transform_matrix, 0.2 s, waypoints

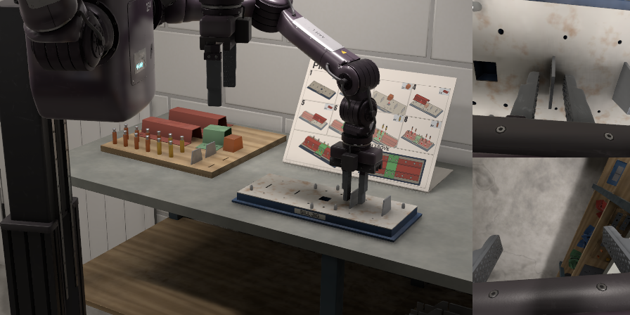R 350 -273 429, 0 0 -100, 0 100 0, 110. L 556 232 51, 0 0 -100, 92 -39 0, 26. Base. Camera 593 -1474 746, -17 93 -33, 98 18 -1
right matrix: -1.000 0.000 -0.002 0.350 0.000 1.000 0.001 -0.273 0.002 0.001 -1.000 0.429; gripper: 0.110
left matrix: 0.391 0.920 0.002 0.556 0.920 -0.391 -0.005 0.232 -0.003 0.003 -1.000 0.051; gripper: 0.026
base: 0.000 0.000 0.000

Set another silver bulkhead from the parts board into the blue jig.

right matrix: -1.000 0.000 -0.001 0.350 0.000 1.000 0.001 -0.273 0.001 0.001 -1.000 0.429
left matrix: 0.391 0.920 0.003 0.556 0.920 -0.391 -0.004 0.232 -0.003 0.004 -1.000 0.052
